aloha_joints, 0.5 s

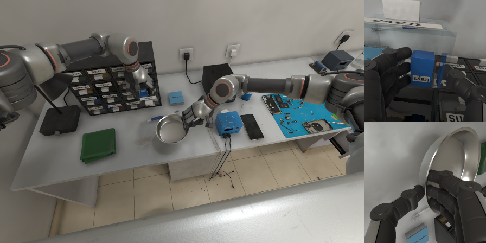R joints 70 47 -96 97 -81 48 130, 498 -110 128, 0 54 -84, 0 84 54, 0, tips 0 -9 144, 23 9 146, 0 6 146, -23 11 147. L joints 89 13 -107 52 -78 71 129, 680 72 178, 4 -7 -100, -1 100 -7, 40, tips 0 30 145, 23 -27 147, 0 -27 147, -23 -27 147. Torso joints 736. Camera 121 -13 706, 57 -10 -82, -18 -98 0
[1.549, 0.220, -1.874, 0.910, -1.367, 1.244, 2.245, 0.31, 0.000, 0.030, 0.145, 0.023, -0.027, 0.147, 0.000, -0.027, 0.147, -0.023, -0.027, 0.147, 1.226, 0.815, -1.669, 1.693, -1.409, 0.832, 2.275, 0.00, 0.000, -0.009, 0.144, 0.023, 0.009, 0.146, 0.000, 0.006, 0.146, -0.023, 0.011, 0.147, 0.736]

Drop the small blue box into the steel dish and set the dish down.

[1.564, 0.195, -1.897, 0.900, -1.388, 1.272, 2.266, 0.21, 0.000, 0.023, 0.145, 0.023, -0.020, 0.147, 0.000, -0.020, 0.147, -0.023, -0.022, 0.146, 1.226, 0.815, -1.669, 1.694, -1.408, 0.831, 2.275, 0.00, 0.000, 0.016, 0.130, 0.023, -0.006, 0.140, 0.000, -0.006, 0.140, -0.023, -0.009, 0.137, 0.736]
